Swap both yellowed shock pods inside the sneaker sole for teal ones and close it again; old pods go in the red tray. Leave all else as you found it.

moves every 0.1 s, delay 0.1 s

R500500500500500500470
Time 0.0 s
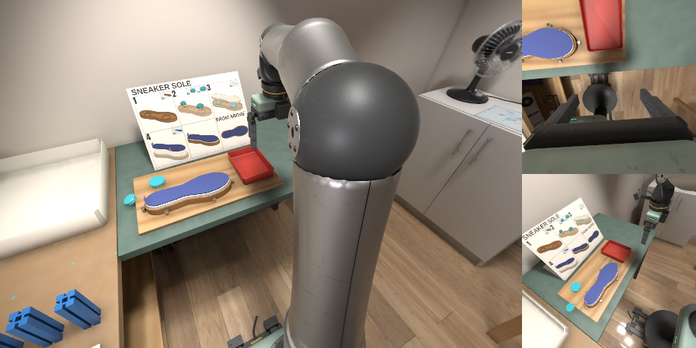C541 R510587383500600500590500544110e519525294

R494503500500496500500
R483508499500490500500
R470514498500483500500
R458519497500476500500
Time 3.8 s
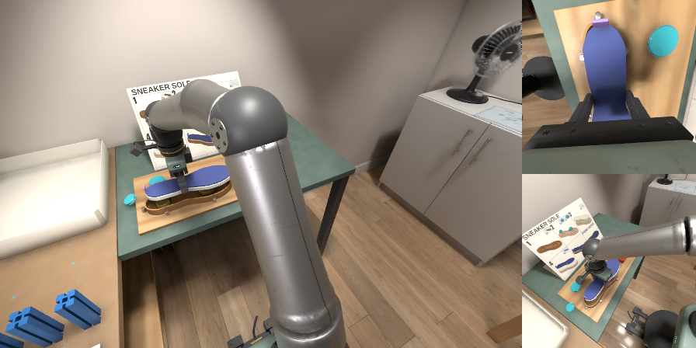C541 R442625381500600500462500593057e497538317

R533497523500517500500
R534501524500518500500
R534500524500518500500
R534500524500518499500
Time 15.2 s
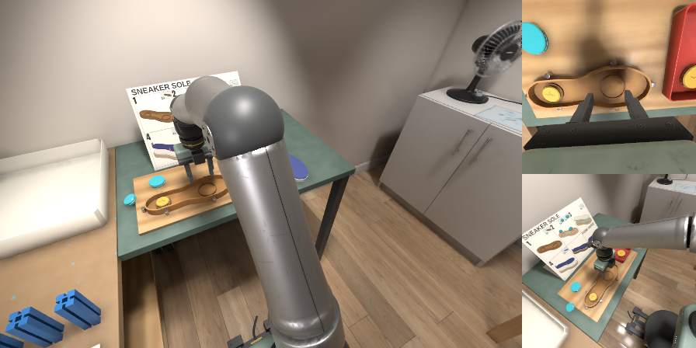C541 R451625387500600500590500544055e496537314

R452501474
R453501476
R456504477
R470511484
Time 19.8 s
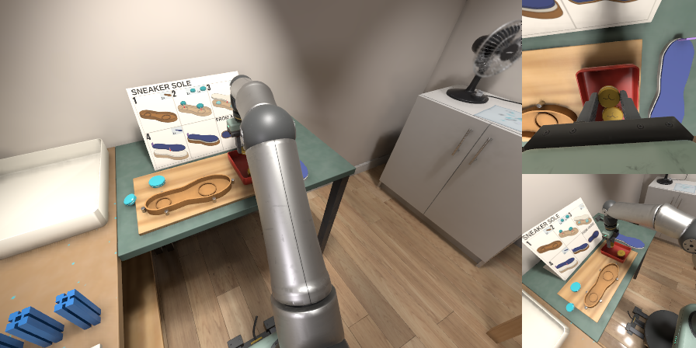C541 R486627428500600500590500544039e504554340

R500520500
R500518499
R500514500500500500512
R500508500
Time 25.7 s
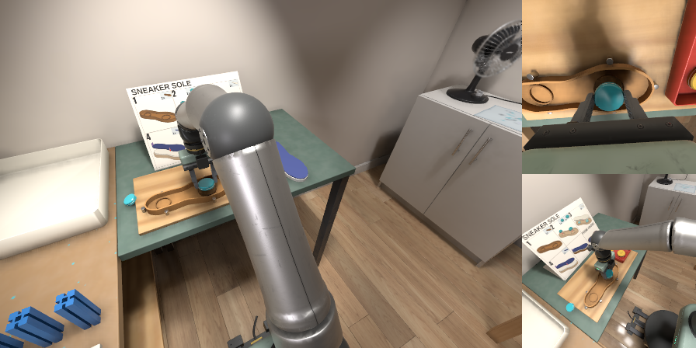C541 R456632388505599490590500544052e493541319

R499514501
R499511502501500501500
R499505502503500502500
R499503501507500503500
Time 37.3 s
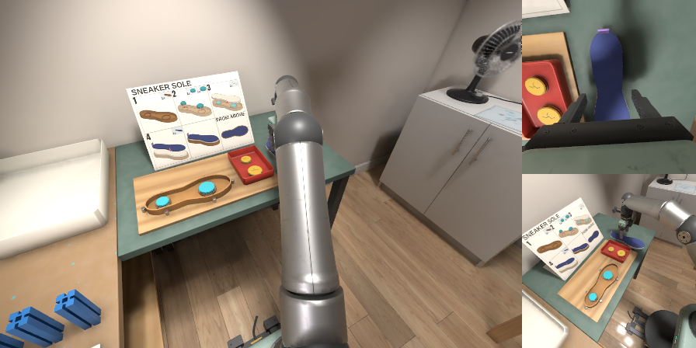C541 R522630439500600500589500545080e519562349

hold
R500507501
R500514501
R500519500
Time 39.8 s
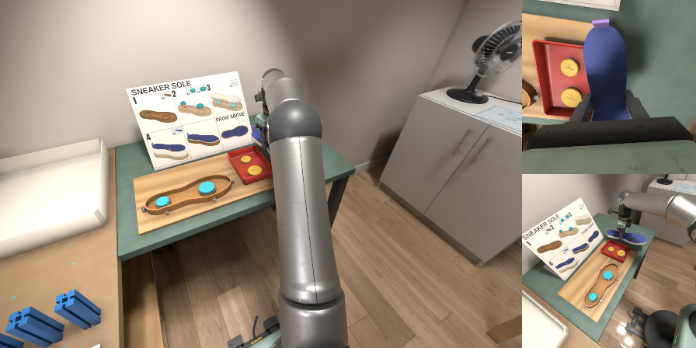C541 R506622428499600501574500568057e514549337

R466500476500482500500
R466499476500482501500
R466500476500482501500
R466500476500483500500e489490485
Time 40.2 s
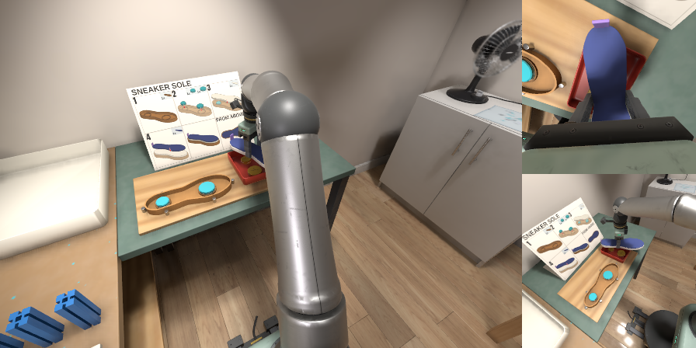C541 R493622419498600501555501584057e511544332

R466499476500483500500e489491486
R466499476500482501500e492492487
R466499476500482501500
R466500476500482501500
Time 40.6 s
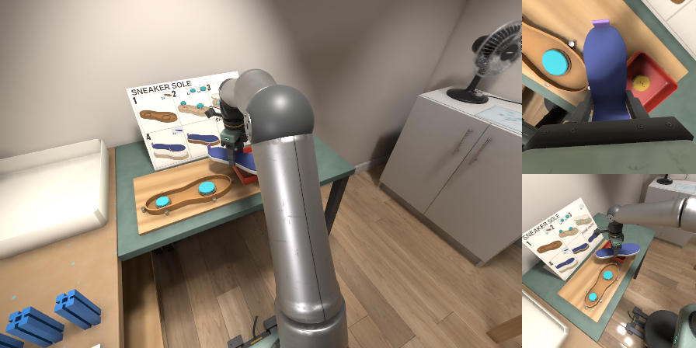C541 R478622408497600500530500595057e507540325

R466500476500482501500
R466500476500482500500
R466499476500482500500
R466500476499483501500
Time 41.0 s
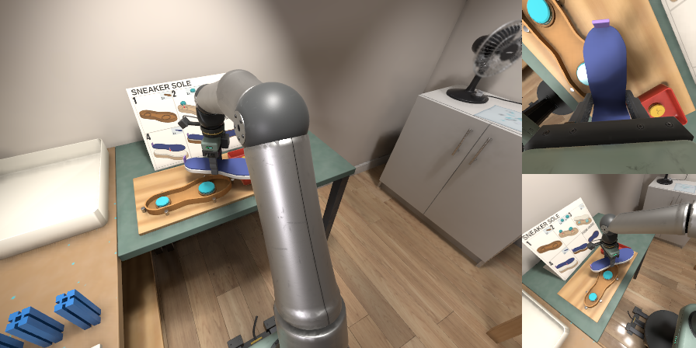C541 R462622397497600500502500600057e504538320

R466500476499483501500
R466500476500482500500
R467501476501482501500
R469505478500483501500
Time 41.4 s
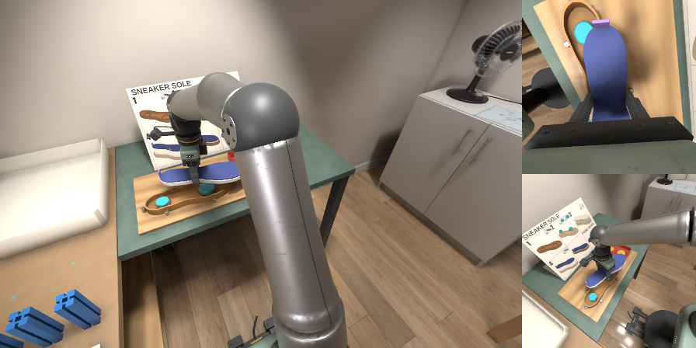C541 R447622386496600498475501597057e501537317

R478512484500487500500
R488517492500492500500
R495511497
hold
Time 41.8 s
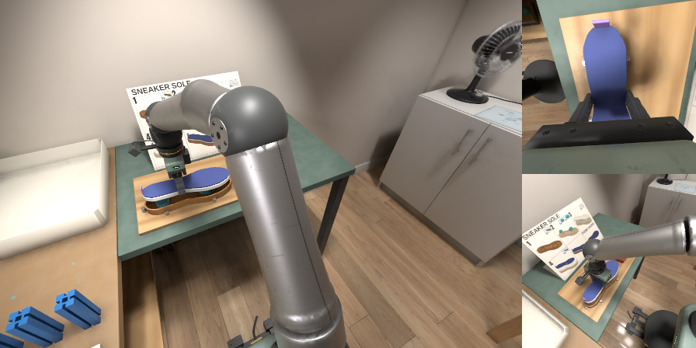C541 R438627379496600498456500590057e497538317

R500500500
hold
hold
hold
R500506500500499500500
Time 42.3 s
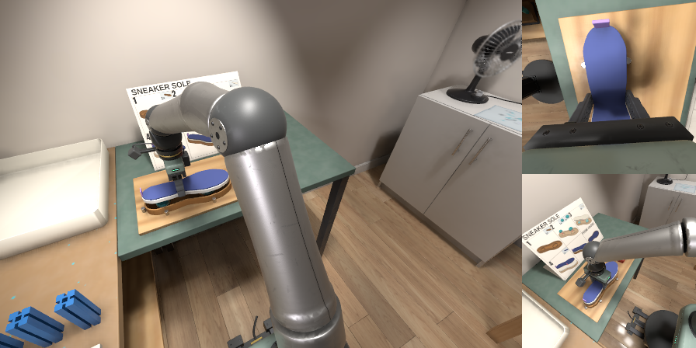C541 R437628379496600498456500590057e497538318

R500511500
R502510500
R503505501501500499500
R502503501
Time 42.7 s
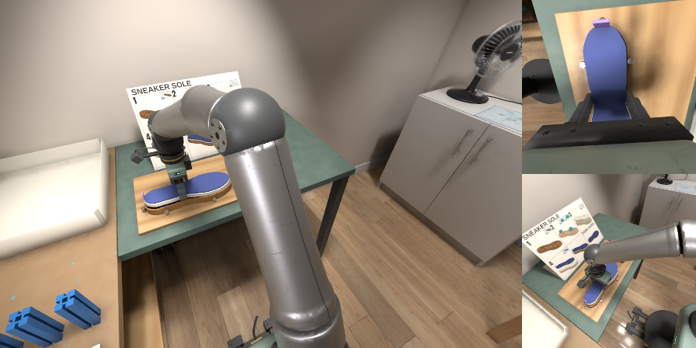C541 R438632379496600498455500589057e497539319

R500503500501500498500
R500503500501500497500
R500503500501500497521
R500502500
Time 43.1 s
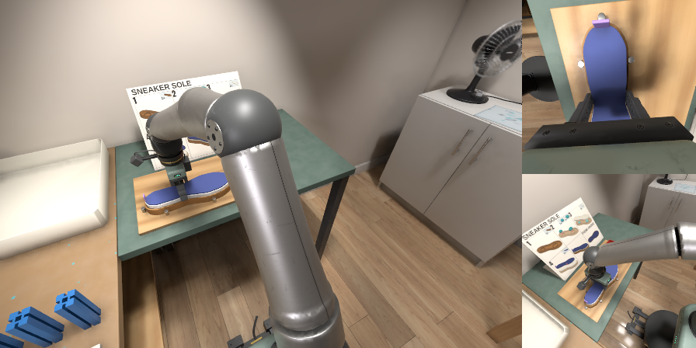C541 R438633379499600499455500589057e496539319

hold
hold
hold
hold
R500491500501500500532
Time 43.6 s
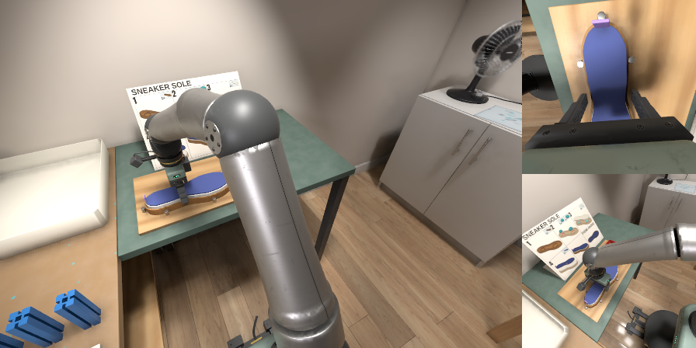C541 R438634379500600500455500589078e495540319

R500481500
R500469500
R500461500
R500458499
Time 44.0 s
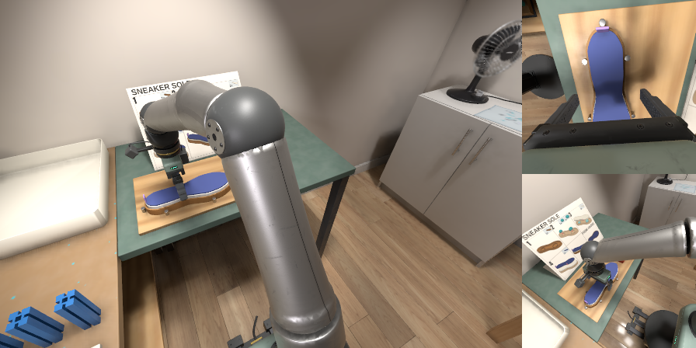C541 R438621379500600501455499589110e497537315

R499461500
R500469500
R500479500
R500490500
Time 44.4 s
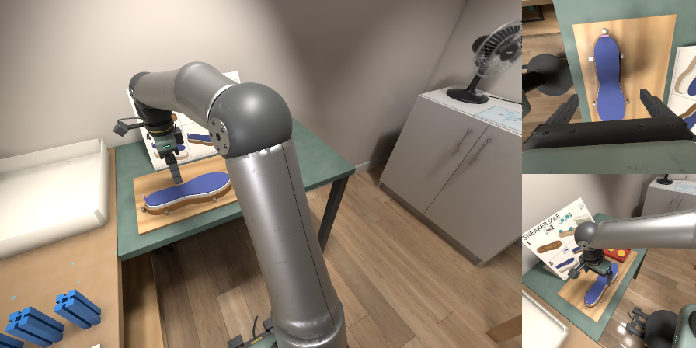C541 R438608379500600501455500589110e498535313

R500497500
hold
hold
hold
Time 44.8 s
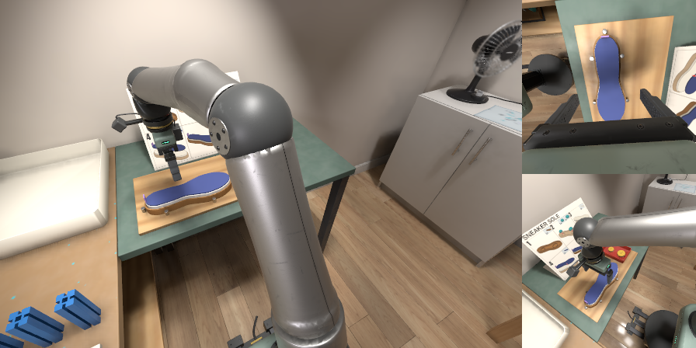C541 R438606379500600500455500589110e498535313

hold
hold
hold
hold
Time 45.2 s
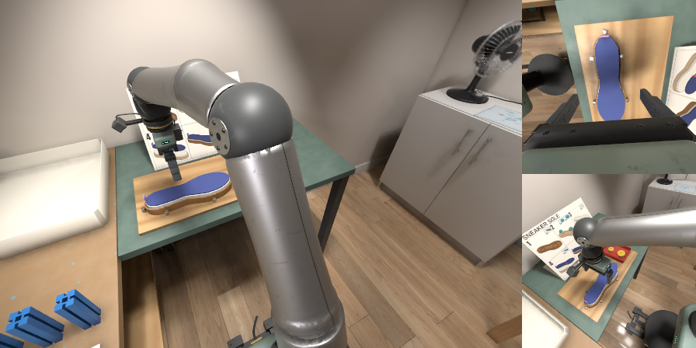C541 R438606379500600500455500589110e498535313

done
